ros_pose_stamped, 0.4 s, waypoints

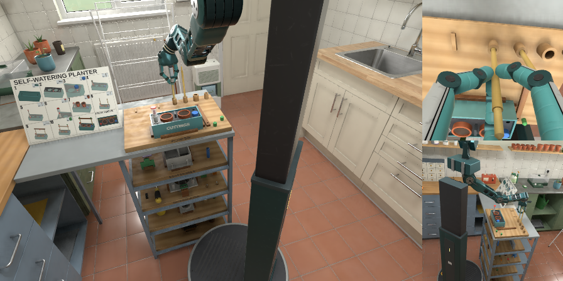R 521 -377 159, 0 0 -100, -96 -29 0, 4, tips 0 -8 151, 11 7 152, -9 5 152. Base. Camera -188 588 661, 36 -71 -61, -90 -43 -4
pose: {position: {x: 0.5212, y: -0.3774, z: 0.1586}, orientation: {x: 0.804, y: -0.594, z: 0.000, w: 0.000}}
gripper: {position: 0.0041}
thumb: {thumb_x: 0.0000, thumb_y: -0.0076, thumb_z: 0.1513}
index: {index_x: 0.0115, index_y: 0.0066, index_z: 0.1517}
middle: {middle_x: -0.0088, middle_y: 0.0051, middle_z: 0.1516}
base: {forward: 0.0000, left: 0.0000, turn_left: 0.000}

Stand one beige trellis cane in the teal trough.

pose: {position: {x: 0.5210, y: -0.3761, z: 0.1960}, orientation: {x: 0.802, y: -0.598, z: 0.001, w: 0.002}}
gripper: {position: 0.0000}
thumb: {thumb_x: 0.0000, thumb_y: 0.0033, thumb_z: 0.1454}
index: {index_x: -0.0033, index_y: -0.0014, index_z: 0.1430}
middle: {middle_x: 0.0055, middle_y: -0.0027, middle_z: 0.1424}
base: {forward: 0.0003, left: 0.0000, turn_left: 0.001}
